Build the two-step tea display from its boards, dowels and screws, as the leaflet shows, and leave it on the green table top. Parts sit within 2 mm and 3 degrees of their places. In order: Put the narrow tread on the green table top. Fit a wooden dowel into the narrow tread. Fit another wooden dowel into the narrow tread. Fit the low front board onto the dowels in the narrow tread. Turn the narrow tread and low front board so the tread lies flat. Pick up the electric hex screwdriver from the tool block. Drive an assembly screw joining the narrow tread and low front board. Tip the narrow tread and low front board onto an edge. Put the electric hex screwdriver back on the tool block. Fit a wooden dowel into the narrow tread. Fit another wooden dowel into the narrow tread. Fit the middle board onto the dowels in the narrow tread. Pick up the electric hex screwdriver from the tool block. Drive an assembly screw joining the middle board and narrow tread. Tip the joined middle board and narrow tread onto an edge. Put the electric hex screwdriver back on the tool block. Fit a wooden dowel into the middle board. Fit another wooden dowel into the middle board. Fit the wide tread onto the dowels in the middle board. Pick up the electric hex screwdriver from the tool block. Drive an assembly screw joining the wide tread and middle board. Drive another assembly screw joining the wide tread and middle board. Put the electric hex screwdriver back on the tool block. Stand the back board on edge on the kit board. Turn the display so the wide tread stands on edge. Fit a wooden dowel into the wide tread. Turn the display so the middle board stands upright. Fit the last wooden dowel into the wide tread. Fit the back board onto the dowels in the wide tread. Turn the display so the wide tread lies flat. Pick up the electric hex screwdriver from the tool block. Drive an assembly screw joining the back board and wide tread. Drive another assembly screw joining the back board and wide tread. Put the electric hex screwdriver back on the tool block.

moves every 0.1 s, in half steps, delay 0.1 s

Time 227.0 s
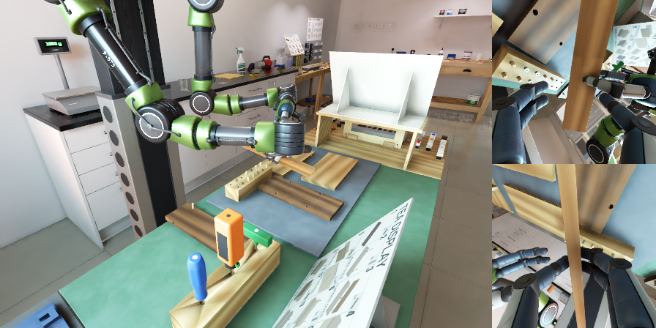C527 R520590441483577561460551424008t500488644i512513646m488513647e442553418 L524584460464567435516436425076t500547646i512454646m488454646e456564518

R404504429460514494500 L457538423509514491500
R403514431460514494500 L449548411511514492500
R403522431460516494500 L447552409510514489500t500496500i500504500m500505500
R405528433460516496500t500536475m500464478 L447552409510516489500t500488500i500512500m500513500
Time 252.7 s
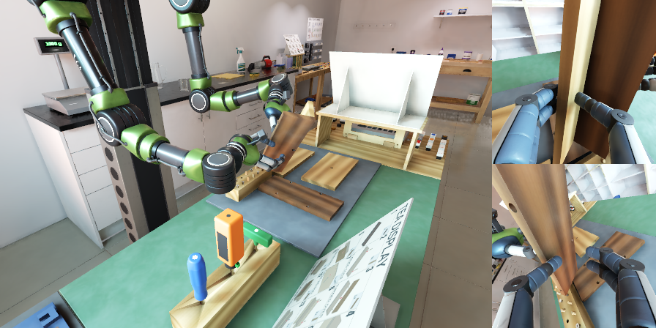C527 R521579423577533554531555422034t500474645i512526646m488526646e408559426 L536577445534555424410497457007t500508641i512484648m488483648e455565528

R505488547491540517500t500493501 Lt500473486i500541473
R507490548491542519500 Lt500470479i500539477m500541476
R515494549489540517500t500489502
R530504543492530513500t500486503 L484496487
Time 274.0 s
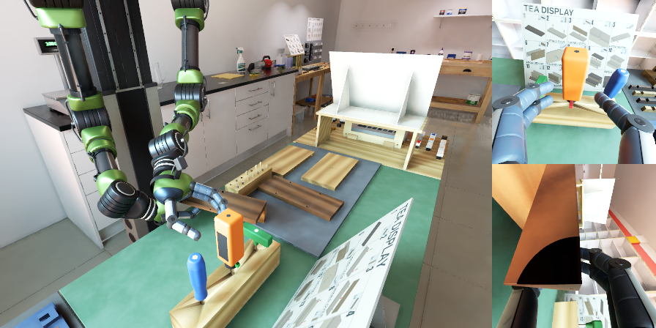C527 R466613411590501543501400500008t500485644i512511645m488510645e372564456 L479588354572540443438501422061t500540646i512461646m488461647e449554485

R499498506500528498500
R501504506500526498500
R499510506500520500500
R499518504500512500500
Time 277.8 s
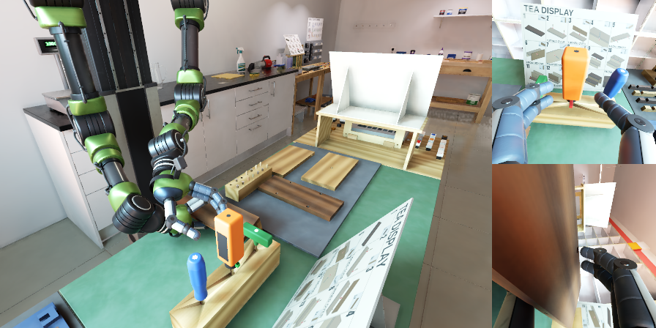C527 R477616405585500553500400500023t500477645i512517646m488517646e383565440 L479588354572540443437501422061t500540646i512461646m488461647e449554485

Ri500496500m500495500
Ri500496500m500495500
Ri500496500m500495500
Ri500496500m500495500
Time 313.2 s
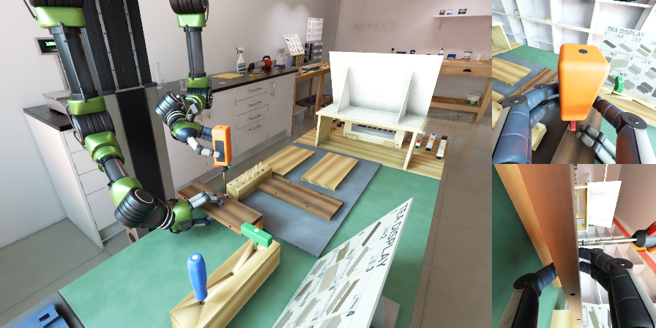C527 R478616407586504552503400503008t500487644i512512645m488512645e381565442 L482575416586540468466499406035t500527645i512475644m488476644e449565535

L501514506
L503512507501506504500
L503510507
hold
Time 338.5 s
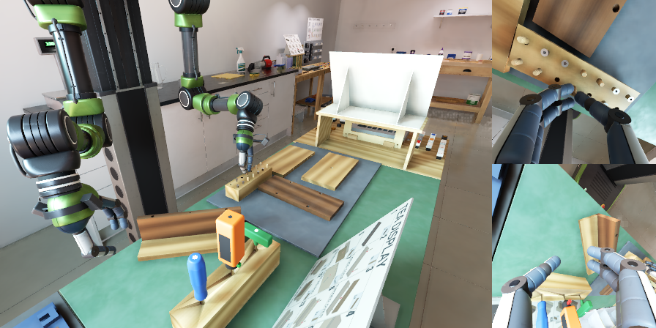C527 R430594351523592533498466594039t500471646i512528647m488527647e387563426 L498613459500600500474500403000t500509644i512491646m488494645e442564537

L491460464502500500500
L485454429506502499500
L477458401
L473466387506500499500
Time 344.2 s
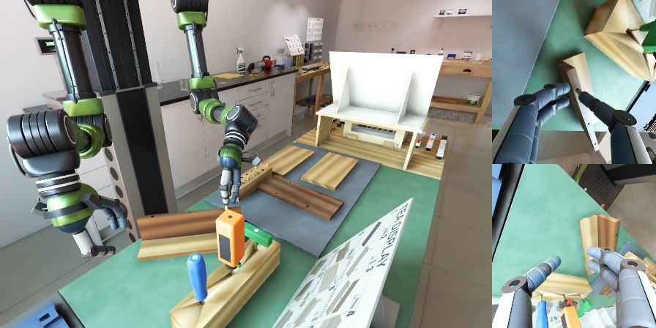C527 R430593352523592533498466594039t500471646i512528647m488527647e387563426 L486605399490592463475461411013t500516644i512485646m488486646e458563512

L499548506
L499554506t500499502
L499556508
L499554508
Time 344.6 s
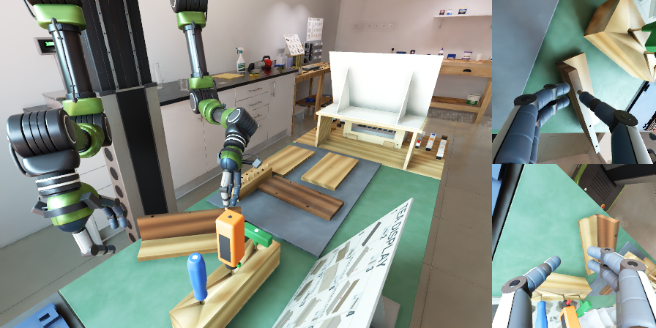C527 R429593352523592533498467594039t500471646i512528647m488527647e387563426 L486607399490591461475460412014t500517644i512485646m488486646e458563513

hold
L503502496500500500500t500500502i500498500m500497500
L503500496502500500500
Lt500499502
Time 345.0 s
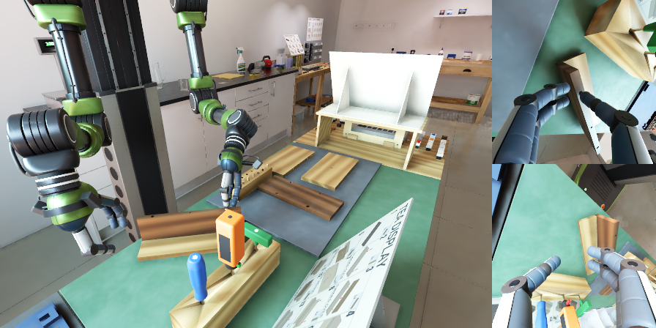C527 R429593352523592533498467594039t500471646i512528647m488527647e387563426 L486607399490591459475458413016t500518645i512485646m488485646e457563513

hold
R497498504
hold
Lt500503499i500496500m500496500
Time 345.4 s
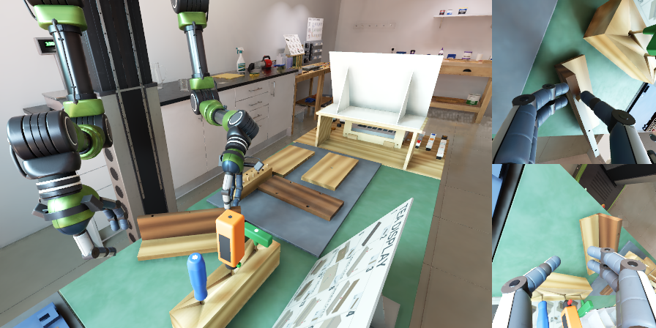C527 R430594351523591533498466594039t500471646i512528647m488527647e387563426 L487608398490591460475459412018t500518647i512483646m488483646e458563513

Lt500504499
Lt500504499
Lt500502499i500498500
Lt500501499
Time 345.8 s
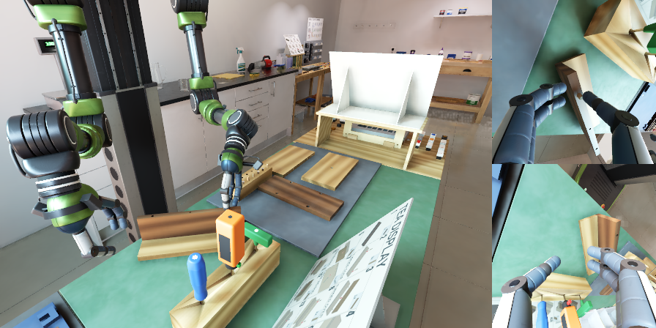C527 R430594351523591533498466594039t500471646i512528647m488527647e387563426 L487608398490591461475459412026t500523647i512480646m488480646e457563513

Lt500500499
hold
Lt500499499
L499494504t500499500
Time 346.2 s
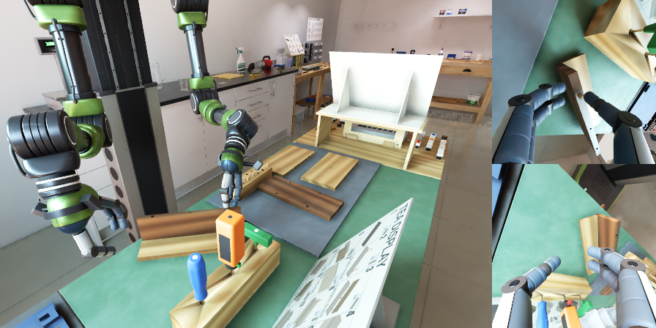C527 R430594351523592533498466594039t500471646i512528647m488527647e387563426 L487608398490591461475459412027t500523646i512479646m488479646e457563513

L497480506502500500500
L495466505504500499500t500499500
L493458507506500499500
L493460507506500499500
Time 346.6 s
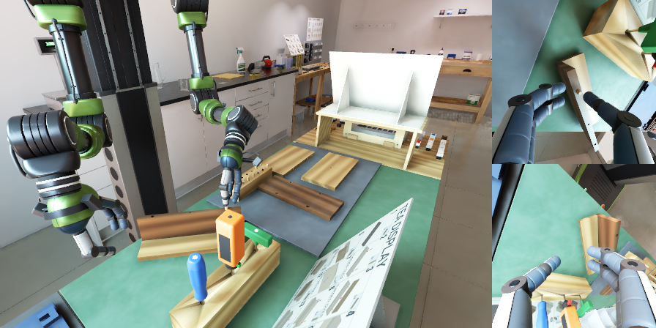C527 R430594351523591533498466594039t500471646i512528647m488527647e387563426 L486604399490592462475461411026t500522645i512479646m488479646e457563513

L495472505
L499486504502500500500
hold
Lt500495500i500505500m500504500
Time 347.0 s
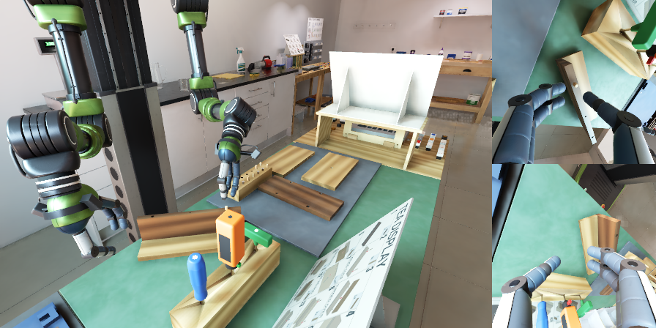C527 R430594351523591533498466594039t500471646i512528647m488527647e387563426 L486600400490593464475463410026t500522645i512479646m488479646e457563513

L500500502
Li500505500m500504500
Li500501500m500501500
L500500502t500487495i500510497m500510497
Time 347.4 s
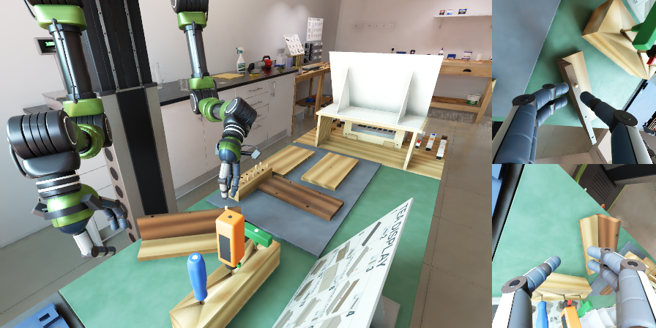C527 R430594351523592533498466594039t500471646i512528647m488527647e387563426 L486600400490593465475463410017t500518645i512484646m488483646e457563512

Lt500499500i500501500m500501500
Lt500489496i500510497m500509497
Lt500505502i500497501m500498501
Lt500504502
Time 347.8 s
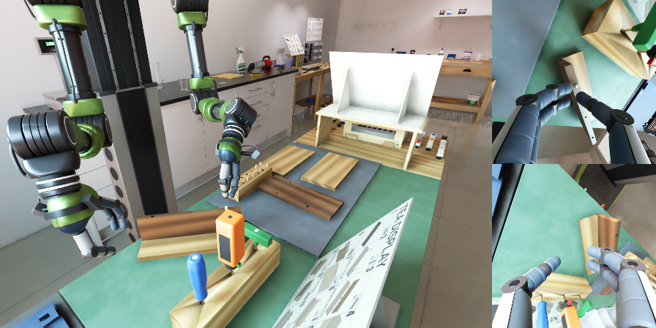C527 R430594351523591533498466594039t500471646i512528647m488527647e387563426 L486600399490593464475463410002t500509643i512490645m488489645e457563512

Li500495502m500496502
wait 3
L500500502
L500502502
hold
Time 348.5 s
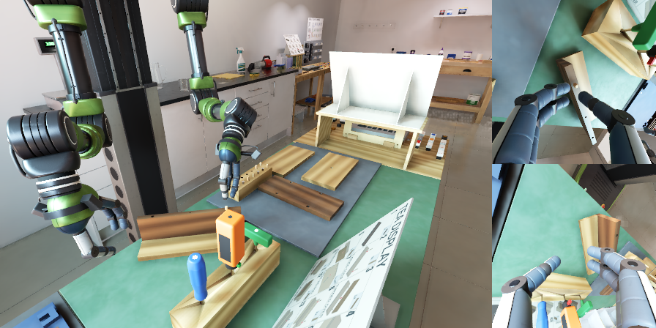C527 R430594351523591533498466594039t500471646i512528647m488527647e387563426 L486600399490593464475463410012t500515645i512486647m488486646e457563512

hold
hold
L499504504
L499512504
L499518504
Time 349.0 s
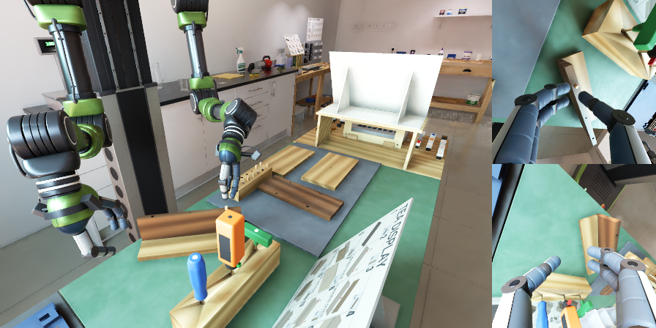C527 R430594351523591533498466594039t500471646i512528647m488527647e387563426 L486601399490593464475463410012t500515645i512486647m488486646e457563512

L499522504
L499524504
L499526504
L499526504
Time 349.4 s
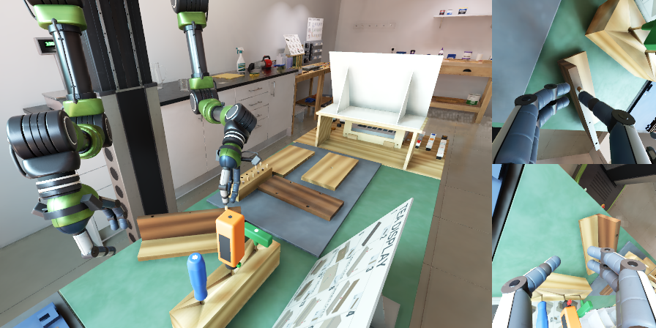C527 R430594351523591533498466594039t500471646i512528647m488527647e387563426 L486605400490593464475463410012t500515645i512486647m488486646e457563513

L499524504
L499532504
L499542504
L501550506
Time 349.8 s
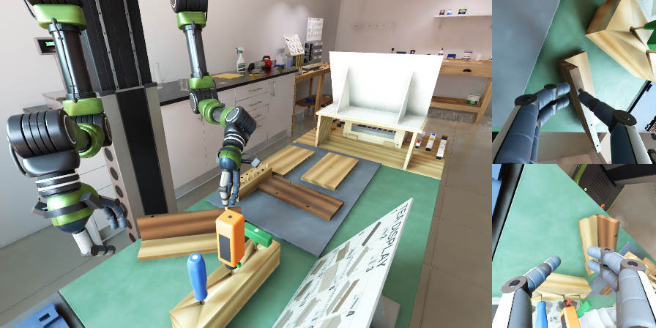C527 R429594352523592533498467594039t500471646i512528647m488527647e387563426 L486606400490592462475461411012t500515644i512486647m488486646e457563513

L501556506
L503502496500500500500t500502502i500498500m500498500
Lt500501503
L501500492m500498500
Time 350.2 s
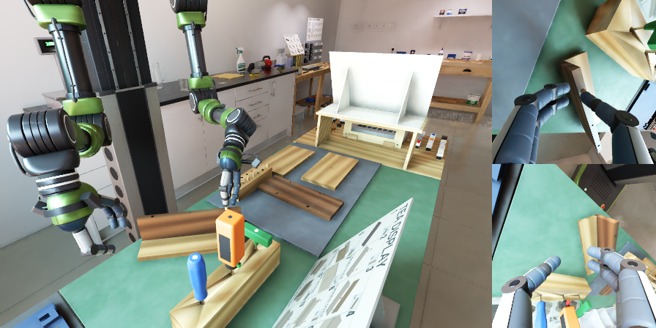C527 R429594352523592533498467594039t500471646i512528647m488527647e387563426 L486607400490591460475459412016t500518645i512485647m488485646e457563514

hold
hold
hold
L495498509506500501500i500499500
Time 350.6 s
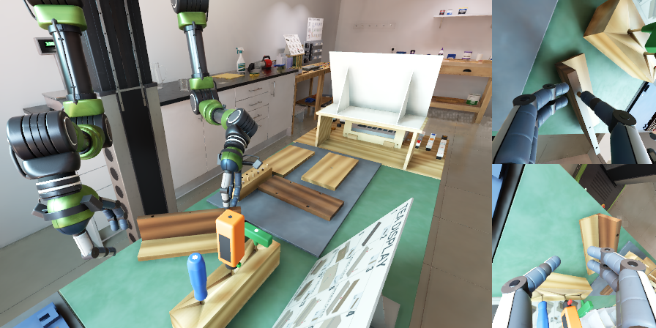C527 R430594351523592533498466594039t500471646i512528647m488527647e387563426 L486607399490591461475460412018t500519647i512484647m488484647e457563514

L495492509508500501500t500496499i500501500
L498468510508500499500i500502500m500502500
L504442517508496499500t500496498
L515434545514486500500t500499499
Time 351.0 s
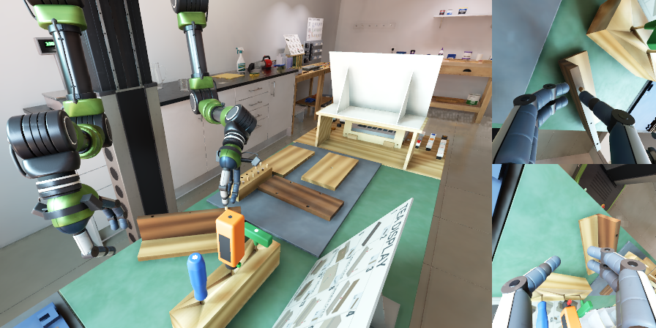C527 R430594351523591533498466594039t500471646i512528647m488527647e387563426 L486604400490593465475463410014t500516646i512485647m488484647e457563513

L526448579520478501500
L533472602526470500500
L534492610528466500500
L532510610528464500500
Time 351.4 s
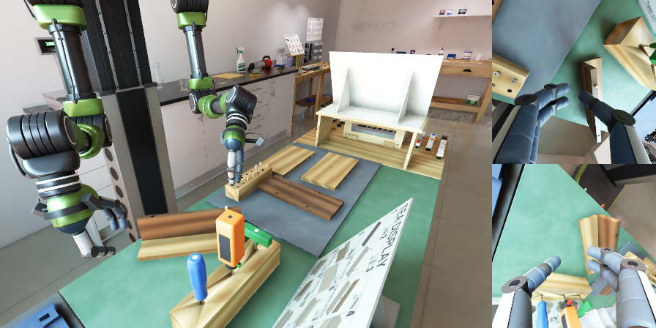C527 R430594351523591533498466594039t500471646i512528647m488527647e387563426 L491596414494597475488475404013t500515645i512485647m488485646e455564518

L530520610526464500500
L528530607525464498500
R500500502 L524540607523464497500
L520556604523462497500
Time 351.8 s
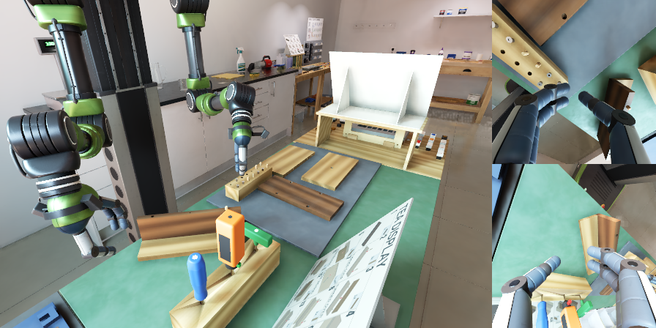C527 R430594351523591533498466594039t500471646i512528647m488527647e387563426 L496600434498599490511490401013t500515645i512485647m488485646e451565527

L518562596518464499500
L510548564512476498500
L505524531
hold
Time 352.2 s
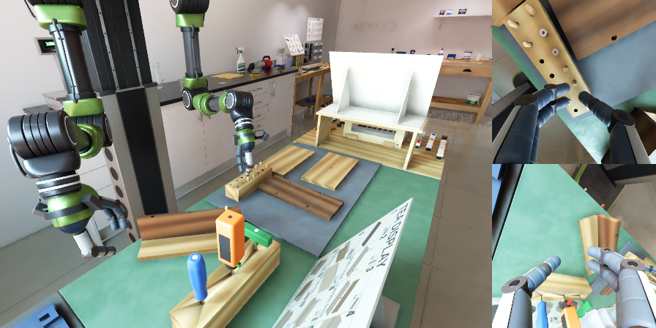C527 R430594352523592533498466594039t500471646i512528647m488527647e387563426 L499609449500600500530500404013t500515645i512485647m488485646e445565536

hold
hold
hold
hold
L500510500500498500500
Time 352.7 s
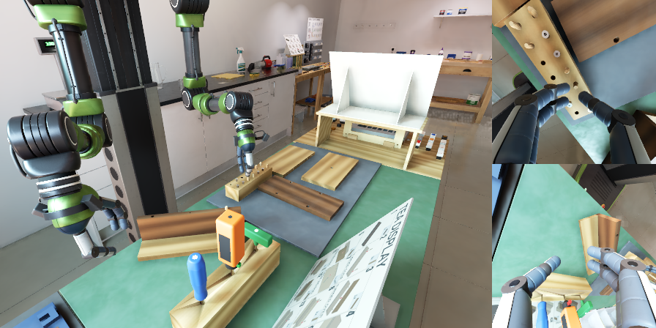C527 R430594351523592533498466594039t500471646i512528647m488527647e387563426 L499610449500600500530500404013t500515645i512485647m488485646e445565536

L500522500
L500530498
L500530498
L500520498
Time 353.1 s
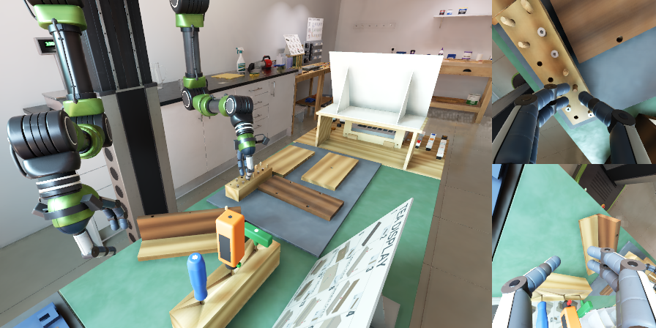C527 R430594351523592533498466594039t500471646i512528647m488527647e387563426 L499613448500600501530501405013t500515645i512485647m488485646e445565536

hold
hold
Lt500496500i500504500m500504500
Lt500498499i500502499m500502499
Lt500495498i500504498m500504498
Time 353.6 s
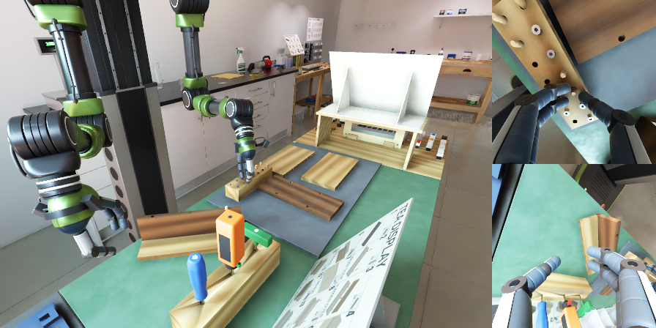C527 R430594351523592533498466594039t500471646i512528647m488527647e387563426 L500615448500600501530501405011t500515645i512486647m488486647e445565535

Lt500499500i500501500m500501500
Lt500497500i500502500m500502500
Lt500497499i500503500m500502500
Lt500500501i500501501m500501501
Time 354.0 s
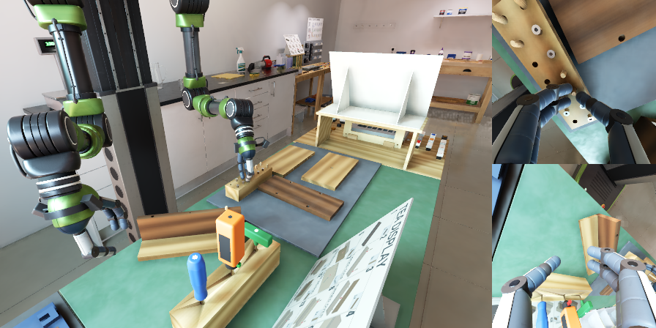C527 R430594351523592533498466594039t500471646i512528647m488527647e387563426 L500615448500600501530501405005t500511645i512489646m488489646e445565535

Lt500499500i500501500m500500501
Lt500497499i500503499m500502499
Lt500495498i500504498m500503498
Lm500503499
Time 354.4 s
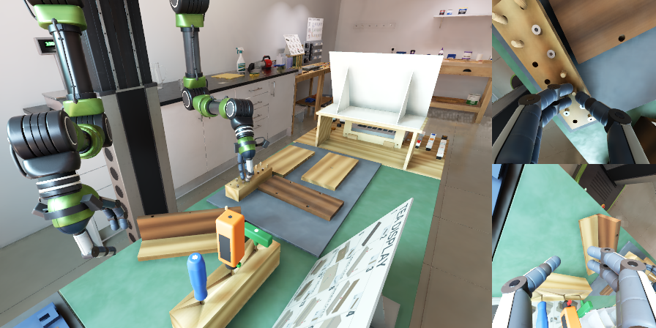C527 R430594351523592533498466594039t500471646i512528647m488527647e387563426 L500615448500600501530501405002t500510645i512490646m488490646e445565535

Lt500497499
hold
Li500504499
hold
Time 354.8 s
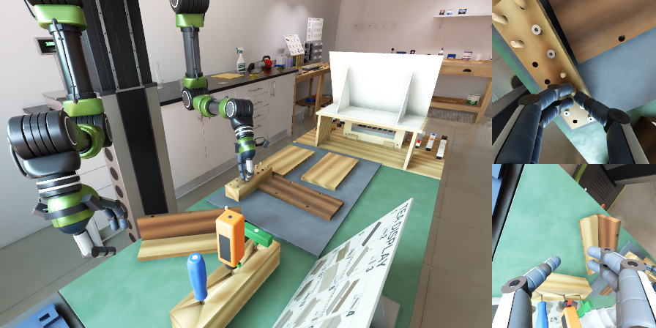C527 R430594351523592533498466594039t500471646i512528647m488527647e387563426 L500615448500600501530501405000t500508644i512490646m488493645e445565535

hold
hold
hold
hold
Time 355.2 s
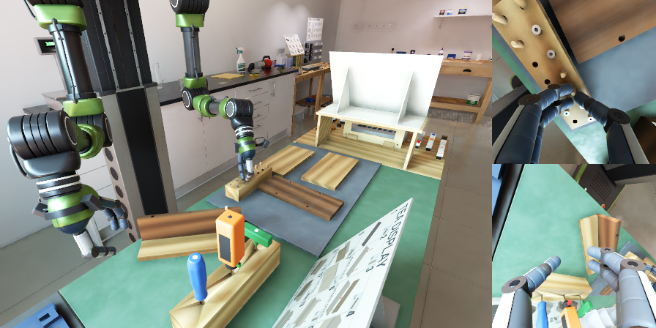C527 R430594351523592533498466594039t500471646i512528647m488527647e387563426 L500615448500600501530501405000t500508644i512490646m488493645e445565535

hold
hold
hold
hold
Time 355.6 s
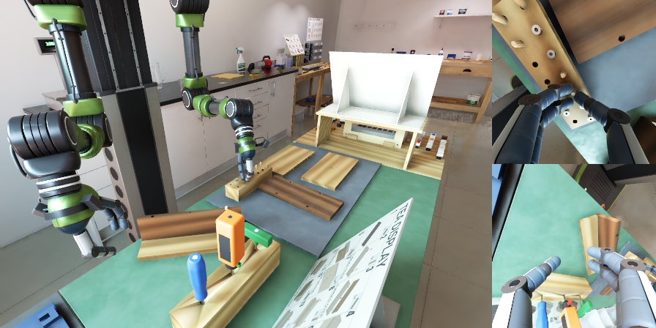C527 R430594351523592533498466594039t500471646i512528647m488527647e387563426 L500615448500600501530501405000t500508644i512490646m488493645e445565535

hold
hold
hold
hold
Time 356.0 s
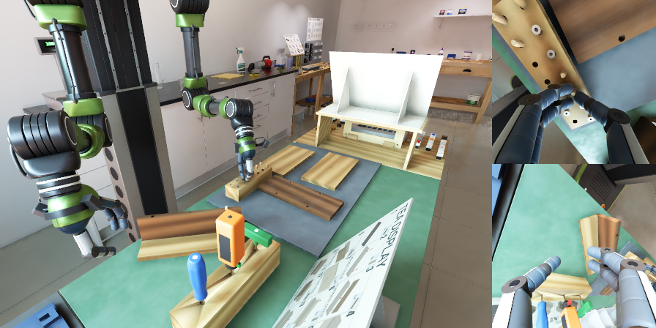C527 R430594351523592533498466594039t500471646i512528647m488527647e387563426 L500615448500600501530501405000t500508644i512490646m488493645e445565535

L500488502
L500476502
L498468502
L494466497500504500500
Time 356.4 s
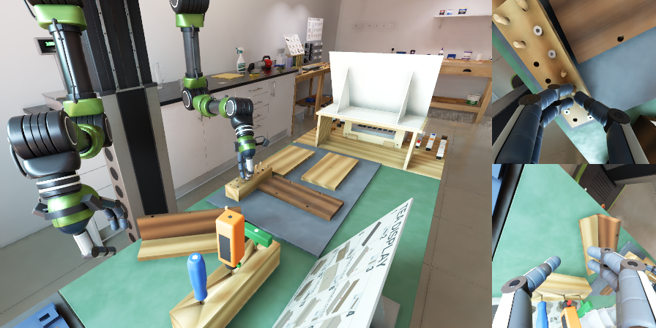C527 R430594351523592533498466594039t500471646i512528647m488527647e387563426 L500614448500600501530501405000t500508644i512490646m488493645e445565535

L475464480502516500500
L452462456504528501500
L429464436504534501500
L415470424504536501500
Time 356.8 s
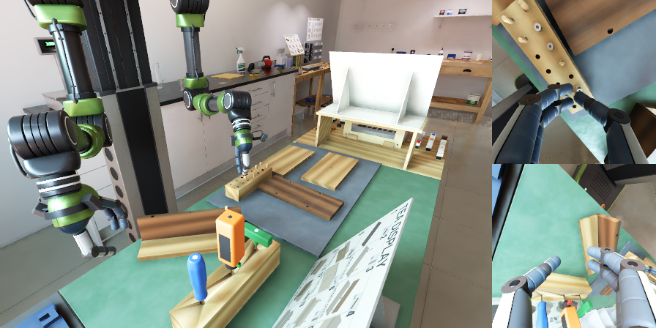C527 R430594351523592533498466594039t500471646i512528647m488527647e387563426 L496607445500600502522501403000t500508644i512490646m488493645e447565533

L407476419504532501500
L406480417504530501500t500498500i500505498
L408484417504526503500
L408488417504526503500
